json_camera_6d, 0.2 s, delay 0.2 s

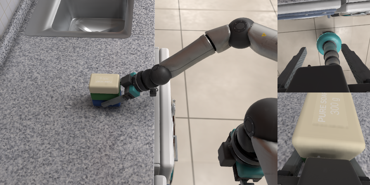R -118 12 953, -83 31 47, 4 -81 59, 62. L 183 177 546, 0 59 81, 4 -81 59, 80. Camera 1697, 0 -59 -80
{"right": {"position": [-0.118, 0.012, 0.953], "rotation": [-0.563, -0.503, -0.655, 0.036, -0.808, 0.589], "gripper": 0.062}, "left": {"position": [0.183, 0.177, 0.546], "rotation": [-0.999, -0.030, 0.023, 0.038, -0.806, 0.591], "gripper": 0.080}}

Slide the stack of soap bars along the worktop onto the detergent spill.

{"right": {"position": [-0.098, -0.063, 1.013], "rotation": [-0.570, -0.504, -0.648, 0.046, -0.808, 0.588], "gripper": 0.052}, "left": {"position": [0.183, 0.176, 0.546], "rotation": [-0.999, -0.030, 0.023, 0.038, -0.805, 0.592], "gripper": 0.080}}
